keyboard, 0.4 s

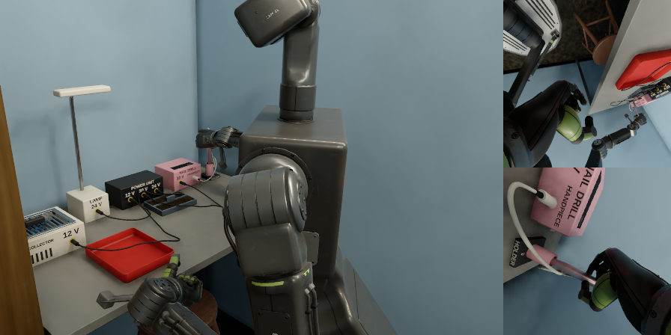R -161 482 1637, 11 32 94, -99 6 10, 4, tips 19 33 107, 18 60 109, 6 45 62, -10 44 55, -22 42 50. L -146 526 805, 6 -19 98, -15 -97 -18, 14, tips 17 -27 106, 17 -67 107, 7 -44 74, -10 -41 66, -22 -39 59. Base. Camera 624, 1 33 94, 100 -2 0

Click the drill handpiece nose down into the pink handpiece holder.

R> d1 f3 x4
